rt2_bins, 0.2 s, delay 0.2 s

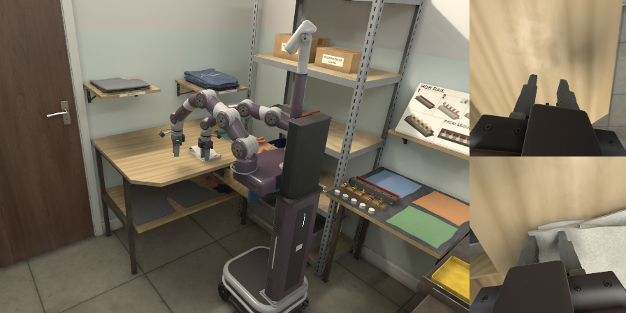R 543 85 821, 5 0 -100, 100 0 5, 33. L 563 277 890, 10 0 -100, -92 38 -9, 33. Base. Camera -1019 1168 1744, 69 -58 -43, -62 -78 6

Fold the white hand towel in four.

0 129 128 128 128 129 128 210 128 128 128 128 128 128 164 128 128 128
